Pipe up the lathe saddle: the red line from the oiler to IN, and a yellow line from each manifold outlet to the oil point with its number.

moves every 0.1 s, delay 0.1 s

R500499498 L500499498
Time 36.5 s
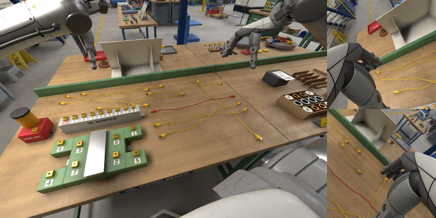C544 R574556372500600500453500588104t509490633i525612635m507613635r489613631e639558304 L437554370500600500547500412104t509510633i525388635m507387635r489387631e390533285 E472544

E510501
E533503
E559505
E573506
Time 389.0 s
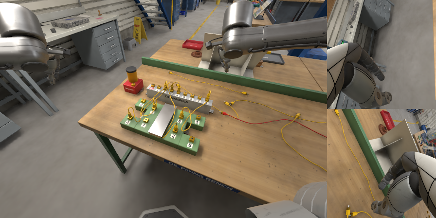C546 R575576389538592495508502600015t515528634i517572635m507547581r489543571e625518310 L394574361463592489530501405015t515472634i516427636m507453580r489457571e363520271 E491546

R538519523496511486500 L489505520497505514500
R540520523496511485500e482510521 L488505520497505515500
R541520524496511485500e480511522 L488505521498505515500
R541519524496511485500e478514523 L487506520498505515500
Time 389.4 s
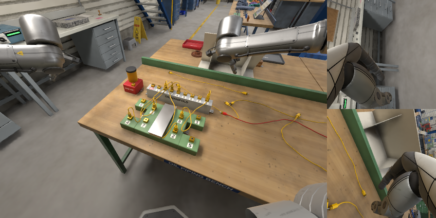C546 R592585398554582482525506597015t515528634i517573635m507547581r489543571e620521316 L388576370444582488523501403016t515472634i516427636m507453580r489457571e367522279 E491546

R540520524497511485500 L487506520498505515500
R539519523497510486500 L487506519498505514500
R538519522496510486500 L488506518498505513500
R538520521497510486500 L488506518497504513500e512506517
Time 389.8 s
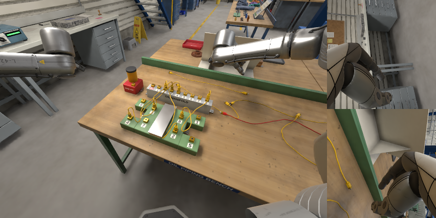C546 R610593408565568466541505591015t515528634i517573635m507547581r489543571e611529326 L381579379427568489516502401016t515472634i516427636m507453580r489457571e371525286 E491546

R538522521497509486500 L489505518497504513500e513505517
R533528516498507488500 L491504515498504511500
R527533509498505491500 L493503510499503508500
R520535501499502495500 L496501504500502504500
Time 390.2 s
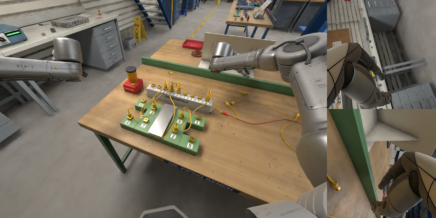C546 R625604416570554454554502584015t515528634i517573635m507547581r489543571e599543334 L376581387416554491511500401016t515472634i516427636m507453580r489457571e376527292 E491546

R513534495e491527504 L498499500
R508526494501500499500e494519502 Le502501503
R505517495
R501509498 L499501499500500501500
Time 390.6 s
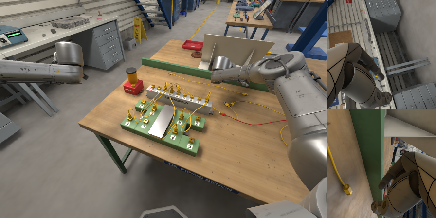C546 R630618415571551452556500583015t515528634i517573635m507547581r489543571e595554337 L375582388415552492509500400016t515472634i516427636m507453580r489457571e376527294 E491546

hold
hold
hold
hold
hold
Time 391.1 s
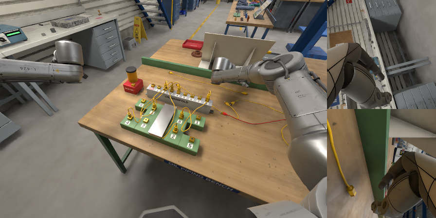C546 R631619415571551452555500583015t515528634i517573635m507547581r489543571e595555336 L375581388414551492509500400016t515472634i516427636m507453580r489457571e376528293 E491546

R501506496500497500500t500502500
R502514494500495500500t501509498i501493498m500500499r500500499
R504522492500494500500t500502500i499499500r500500501
R504526492500493500500t500505499i500496499r500500499
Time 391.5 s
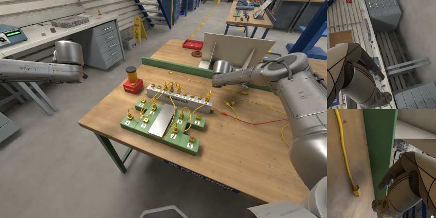C546 R631623414574551456551500586009t516533633i517569634m507547580r489543571e598556335 L375581388414551492509500400016t515472634i516427636m507453580r489457571e376528293 E491546

R503525494t501513497i502488497m500500497r500500497
R501520497501498501500t499500500i500499500m500500501r500500501
R499513499t499493502i499506502r500500502 L500500499
R499509498t498490502r500500502e492509504
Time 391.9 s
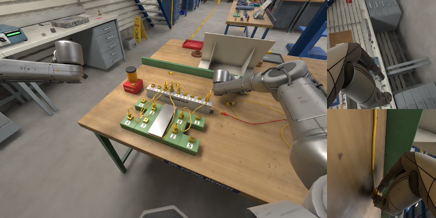C546 R632633413576552461546500589003t516537633i517565634m507547579r489543571e600560334 L375581388414551492509500400016t515472634i516427636m507453580r489457571e376528293 E491546

R500504499500500500500
R500502498
hold
Rt500497500i500503500
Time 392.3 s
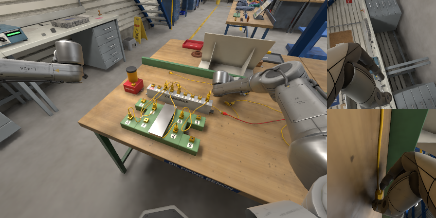C546 R632634413576552461546500589010t515532634i516569635m507547581r489543572e599561335 L376581388415551492509500400016t515472634i516427636m507453580r489457571e377528294 E491546

Rt500501500i500500501
Rt500504500i500497500
hold
Rt501505500i501494500
Rt501506500
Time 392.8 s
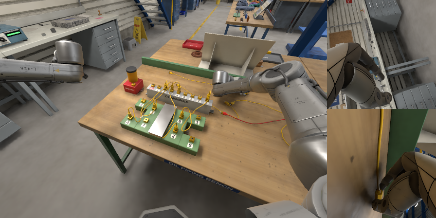C546 R632634413576552461546500589010t515532634i516568636m507547581r489543572e599561335 L376581388415551492509500400016t515472634i516427636m507453580r489457571e377528294 E491546

Ri501493500
Rt501507499i501491499
Rt501508499i501490499
Ri501490499
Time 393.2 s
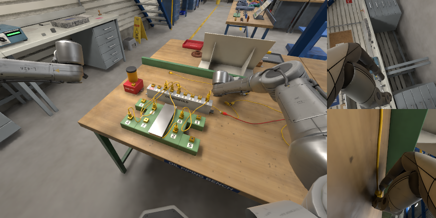C546 R632634413576552461546499589005t516535635i516565637m507547581r489543572e599561335 L376581388415551492509500400016t515472634i516427636m507453580r489457571e377528294 E491546

Rt501512496i502485495m500500498r500500499
Rt502522492i504476490m500500496r500500497
Rt503531487i506468484r500500497
Rt503530487i506469485m500500497r500500497
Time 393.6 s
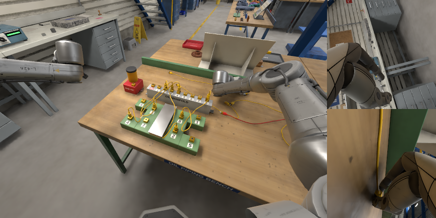C546 R632634413576552461546499589002t516536635i517562637m507547578r489543570e599561335 L376581388415551492509500400016t515472634i516427636m507453580r489457571e377528294 E491546

Rt503531487i506469485m500500497r500500497
Rt503530487m500500497r500500497
Rt503530488m500500497r500500497
Rt503530488m500500497r500501497
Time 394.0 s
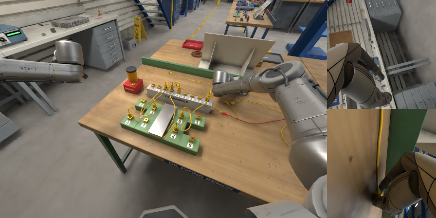C546 R632634413576552461546499589001t516537634i517562636m507547574r489543566e599561335 L376581388415551492509500400016t515472634i516427636m507453580r489457571e377528294 E491546

R501502498t504534485i507465482m500500497r500501497
R501501498t505537482i508462479m500500497r500501497
R501498498t505538481i508461478m500500497
R501492498t505538481m500501497r500501498
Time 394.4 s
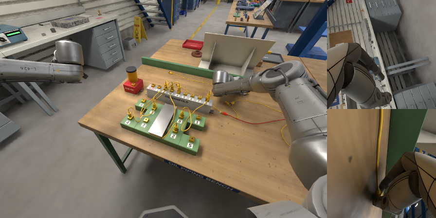C546 R632634413576552461546500589001t516538634i517562636m507547570r489545562e599561335 L376581388415551492509500400016t515472634i516427636m507453580r489457571e376528294 E491546

R501485497500500501500t505538481
R501478493501500503500t503531487i506467484r500502499
R502475489501499505500t502523491i504475489m500501498r500501499
R505473484502499508500t502521493i504478491r500501499
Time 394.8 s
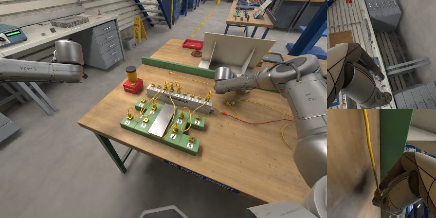C546 R633627411575554462546500589002t516538634i518562636m507549568r489546560e603556333 L376581388414551492509500400016t515472634i516427636m507453580r489457571e376528293 E491546

R507472478503499511500t503524491i504474489m500500499e533466477
R509471472504498515500t503528489i500470486m500500501e539465470
R510472468504497517500t504532486i500467483r500500501e543467460
R511472466505497518500t505536483i507465481
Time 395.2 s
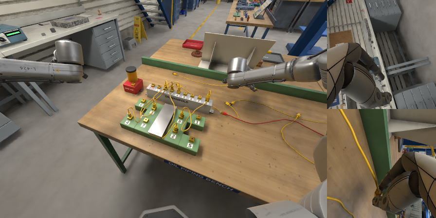C546 R635616402565569467542504591002t516537635i518561636m507549567r489547559e619541322 L375581388414551492509500400016t515472634i516427636m507453580r489457571e376528293 E491546

R511473466505498518500t506539481i508462479
R511474467504498518500t506539481
R510475468504497517500t506539481
R510475468504497518500t506538481i508462479
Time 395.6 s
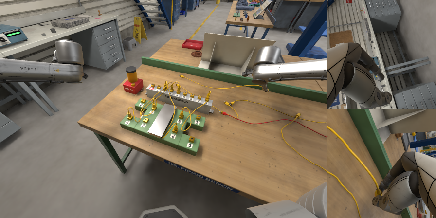C546 R639606389546585476536507593002t516538634i517561636m507549567r489547560e636530301 L375581388414551492509500400016t515472634i516427636m507453580r489457571e376528294 E491546

R511474467504497518500t506538481
R512473466505497518500t506538481
R511474466505497519500t506538481
R511474466505497519500t506538481
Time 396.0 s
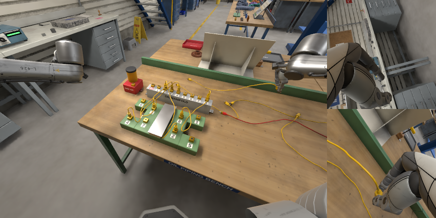C546 R643596375524596484529509595001t516538634i517561636m507549567r489547560e647525277 L375581388414551492509500400016t515472634i516427636m507453580r489457571e376528294 E491546

R512474467504497518500t506538481
R511475468504497517500t506538481
R510477470504497517500t506538481
R509481474504498515500t506538481e503506469
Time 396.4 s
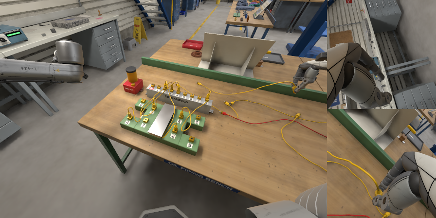C546 R647586362499600491522509597001t516538634i517561636m507549567r489547560e651523255 L375581388414551492509500400016t515472634i516427636m507453580r489457571e376528294 E491546

R507484479503498512500t506538481
R505488485502498509500t506538481
R503492490501499505500t506538481
R501495494t505531486i507468484r500500499
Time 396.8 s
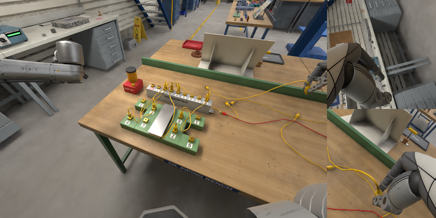C546 R649581355483598495518508598001t516538634i517561636m507549567r489547560e651526244 L375581389414551492509500400016t515472634i516427636m507453580r489457571e376528294 E491546

R499497497500500501500t504524491i505476490m500500499
Rt503519494i503481493
hold
Rt503520493m500500501
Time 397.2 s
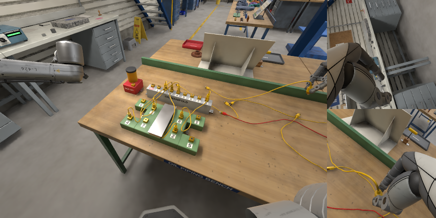C546 R649580354482598495517508598002t516537635i517562636m507549567r489547559e652526242 L375581389414551492509500400016t515472634i516427636m507453580r489457571e376528294 E491546

hold
R499499500
R497499501 B500500498
R495499502 B500499497
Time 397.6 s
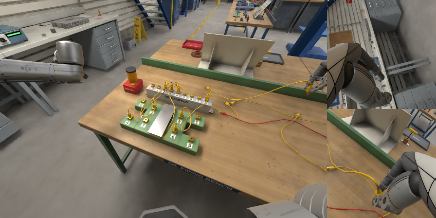C546 R649580354482598495517508598002t516537635i517562637m507549568r489547559e652526242 L375581388414551492509500400016t515472634i516427636m507453580r489457571e376528294 E491546

R494498503500499500500 B500499496
R493499504500498500500 B500499495
R492499505 B500499493
R490498506500499500500 B500498492
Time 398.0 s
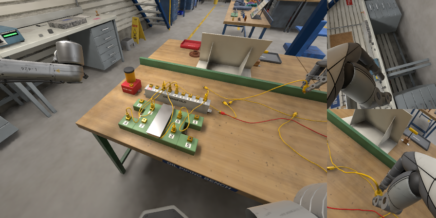C546 R646580356482598495516508598002t516537635i517562637m507549568r489547559e651526245 L375581388414551492509500400016t515472634i516427636m507453580r489457571e376528294 E491546

R488498507500498500500 B500498491
R487499509500498500500 B500498490
R485499510500498500500 B500498489
R483498510501497500500 B500497488
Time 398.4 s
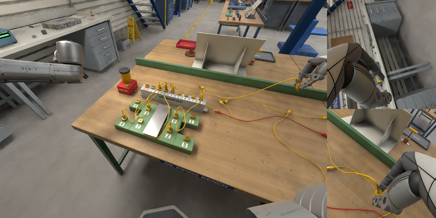C546 R642580360482598494513508599002t516537635i517562637m507549568r489547559e651525249 L375581388414551492509500400016t515472634i516427636m507453580r489457571e376528294 E491546

R483498510501497500500 B500497486
R482499512500497500500 B500497485
R480499513500497500500 B500497485
R478498513500497500500 B500497484
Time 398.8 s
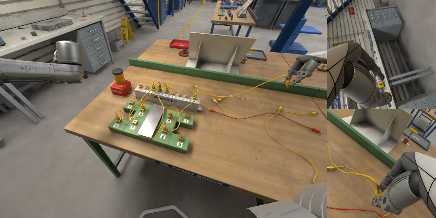C546 R634580366482598493509508599002t516537635i517562637m507549568r489547559e650524255 L375581388414551492509500400016t515472634i516427636m507453580r489457571e375528294 E491546

R477498513500496500500 B500496483
R476499514501496500500 B500496482
R475499514501496500500 B500496481
R473498514500496500500 B500496480
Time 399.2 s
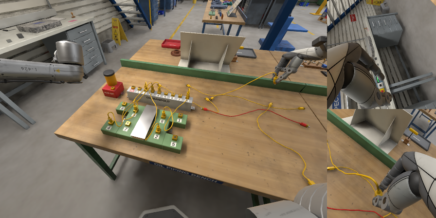C546 R624580372483598493503508600002t516537635i517562637m507549568r489547559e649523263 L375581388414551492509500400016t515472634i516427636m507453580r489457571e375528293 E491546

R471498515500496500500 B500496480
R471499515501496500500 B500496479
R470499515501496500500 B500495478
R469498514500496500500 B500495477
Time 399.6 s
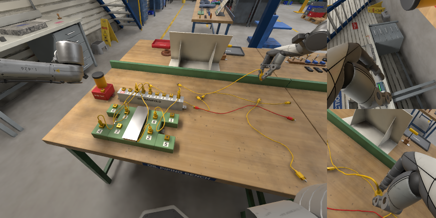C546 R612580379484598492497508600002t516537635i517562637m507549568r489547559e647522272 L375581388414551492509500400016t515472634i516427636m507453580r489457571e375528293 E491546

R469499514500495500500 B500495477
R467499514500495501500 B499495477
R466498514500495501500e487496528 B499495477
R466498513501495500500e486495527 B500495476
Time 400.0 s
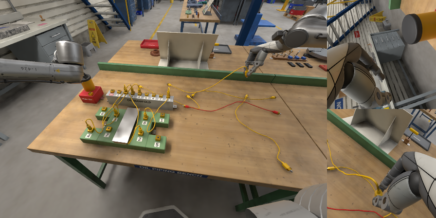C546 R598580386484598490490509599002t516537635i517562637m507549568r489547559e643521282 L375581388414551492509500400016t515472634i516427636m507453580r489457571e375528293 E491546

R464497513501495500500 B500495475
R464499513500495500500 B500495475
R464500512500495500500 B500495475
R463499511501495500500 B500495475
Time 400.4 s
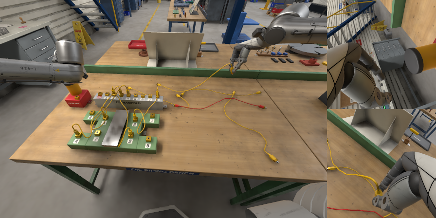C546 R583580392485598489482509598002t516537635i517562637m507549568r489547559e637519293 L375581388414551492509500400016t515472634i516427636m507453580r489457571e375528292 E491546

R463498511501495500500 B500495475
R463498510500495500500 B500495475
R463499509500495501500e479497526 B500495475
R463499508501495501500 B500495475
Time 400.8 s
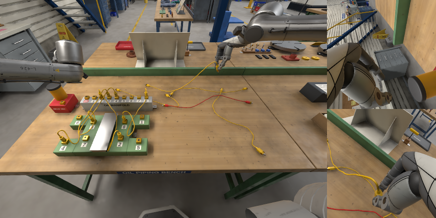C546 R567580397486598488475509596002t516537635i517562637m507549568r489547559e630519304 L375581388414551492509500400016t515472634i516427636m507453580r489457571e375528292 E491546

R463498507501495500500 B500495476
R464499507500495500500 B500495476
R464499506500496500500 B500495476
R464499505501496500500 B500495476
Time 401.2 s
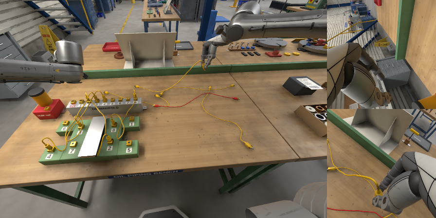C546 R551580401487598487468508594002t516537635i517562637m507549568r489547559e622518313 L375581388414551492509500400016t515472634i516427636m507453580r489457571e375528292 E491546

R465498505501495500500e476499520 B500495477
R466498504500495500500e475499519 B500495477
R466499503500496501500e476500518 B500495478
R467499502501496501500 B499496478
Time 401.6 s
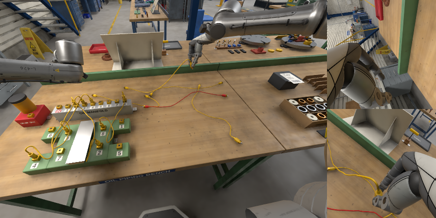C546 R536580403488598486461508592002t516537635i517562637m507549568r489547559e612517320 L376581388414551492509500400016t515472634i516427636m507453580r489457571e375528292 E491546

R468499502501496500500 B499496479
R469499501500496500500 B500496480
R470499500500496500500 B500496481
R472499501501496500500 B500496481
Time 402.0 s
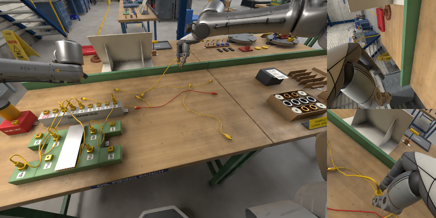C546 R522580404488598485455508589002t516537635i517562637m507549568r489547559e604518327 L376581388414551492509500400016t515472634i516427636m507453580r489457571e376528293 E491546

R473499500501496500500 B500496481
R475499499500497500500e478501511 B500496482
R476499498500497501500e478501511 B500496484
R477498498500497501500 B500497485
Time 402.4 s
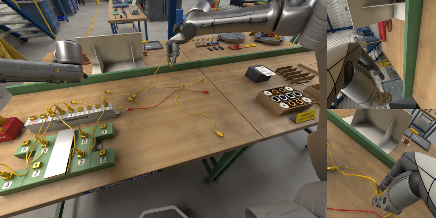C546 R511580404490598485451508587002t516537635i517562637m507549568r489547559e595518331 L376581388414551492509500400016t515472634i516427636m507453580r489457571e376528293 E491546

R478499499500497500500 B500497486
R480499498501497500500 B500497487
R482499498501498500500 B500498488
R484499498500498500500 B500498489
